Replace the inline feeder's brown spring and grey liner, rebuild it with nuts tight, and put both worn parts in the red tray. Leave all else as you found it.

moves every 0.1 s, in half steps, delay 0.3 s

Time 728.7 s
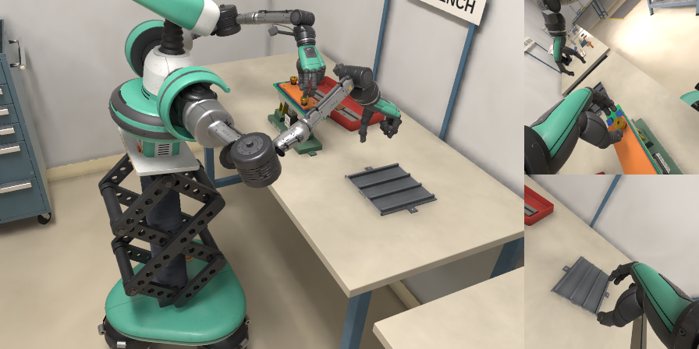C536 R582668534500600500591500541065t515506625i524586626m506587625r490540566l479539559e501646468 L539668604499600500470500595035t516479624i524428625m506428625r491459565l479461559e471639679

L470474569500462500500e433482548
L471478566500462500500
L472482568500462500500
L469484567501462502500
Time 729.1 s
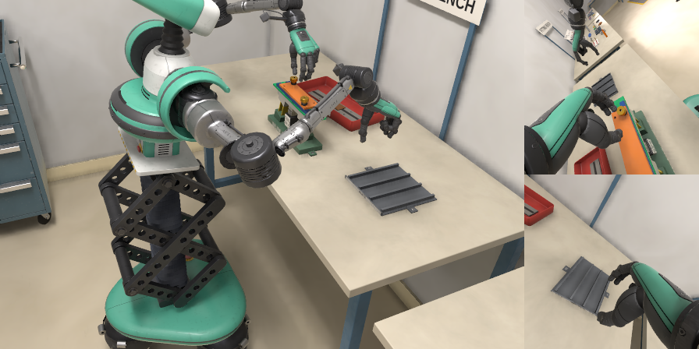C536 R582668534500600500591500541065t515506625i524586626m506587625r490540566l479539559e501646468 L534659615500600500449500586036t515479624i524428625m506428625r491459565l479461559e461634687

L470488569501462502500
L469490567502462499500
L469492567502462499500e435494522
L469490567500462500500e436492517
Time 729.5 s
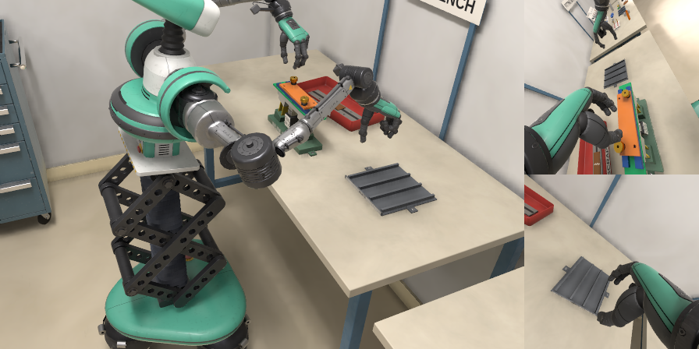C536 R582668534500600500591500541065t515506625i524586626m506587625r490540566l479539559e501646468 L528656629500600500428500569036t515479624i524428625m506428625r491459565l479461559e448632695

L470492569500462500500
L470496569501462502500
L472496568501462502500
L471496566500462500500
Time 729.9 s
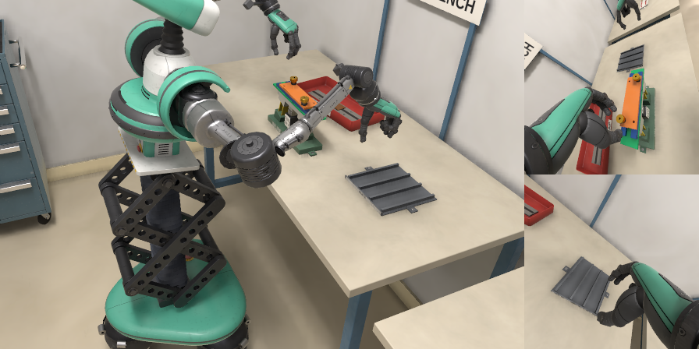C536 R582668534500600500591500541065t515506625i524586626m506587625r490540566l479539559e501646468 L521654643500600500412500547036t515479624i524428625m506428625r491459565l479461559e434631700

L469498567502462499500
L469498567503462501500
L469500567501462502500
L469504567500462500500
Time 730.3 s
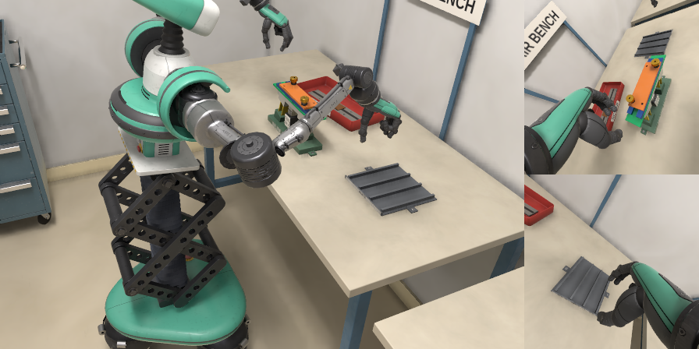C536 R582668534500600500591500541065t515506625i524586626m506587625r490540566l479539559e501646468 L515653657500600500402500521036t515479624i524428625m506428625r491459565l479461559e422633703

L470506569502462499500
L472508568500462500500
L472512563500464500500
L473518559501466502500
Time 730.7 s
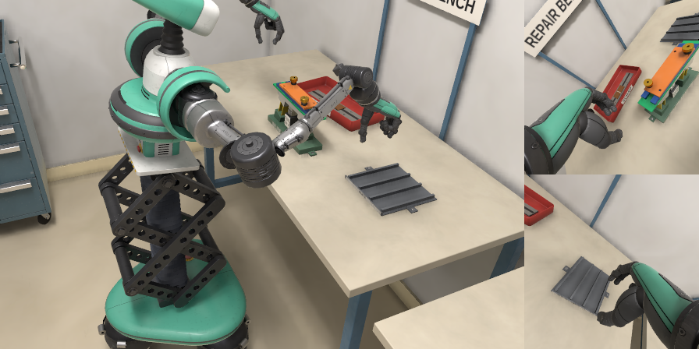C536 R582668534500600500591500541065t515506625i524586626m506587625r490540566l479539559e501646468 L508653671500600500400500494036t515479624i524428625m506428625r491459565l479461559e413636703

L479520546501474502500
L486520533500482500500
L494518517502490499500
L496514508
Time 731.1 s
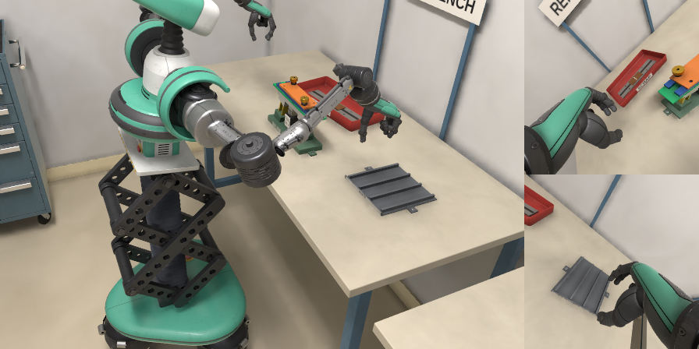C536 R582668534500600500591500541065t515506625i524586626m506587625r490540566l479539559e501646468 L502656685500600500405500468036t515479624i524428625m506428625r491459565l479461559e405639703

hold
hold
hold
hold
